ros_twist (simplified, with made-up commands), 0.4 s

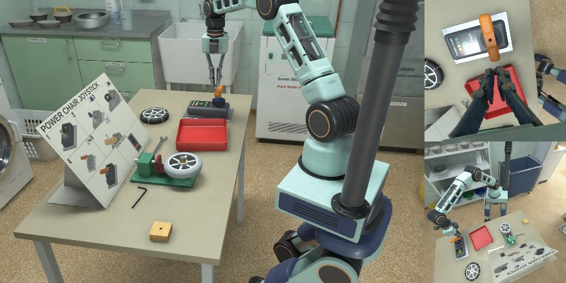R 578 -249 181, 0 2 -100, -90 -44 -1, 8. Base. Camera -188 846 712, 50 -69 -52, -82 -58 -2

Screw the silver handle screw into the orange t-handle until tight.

twist: {linear: {x: 0.042, y: -0.108, z: -0.033}, angular: {x: 0.00, y: 0.00, z: 0.00}}
gripper: {position: 0.004}
cmd_vel: {linear: {x: 0.000, y: 0.000}, angular: {z: 0.000}}
